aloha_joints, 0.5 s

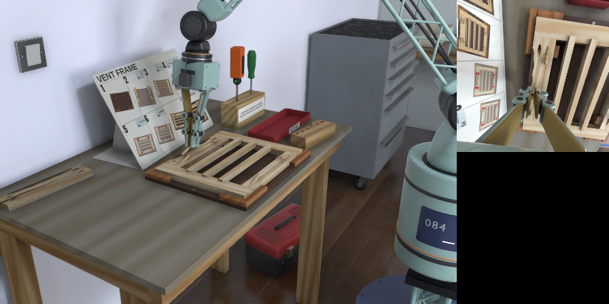R joints 67 35 102 13 41 104, 380 -704 68, 15 0 -99, 0 100 0, 7. Torso joints 23. Camera 1458 133 627, -77 -50 -40, -54 84 -1
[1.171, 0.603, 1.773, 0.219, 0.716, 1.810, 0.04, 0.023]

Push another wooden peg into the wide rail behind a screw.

[1.152, 0.614, 1.761, 0.219, 0.714, 1.830, 0.00, 0.023]
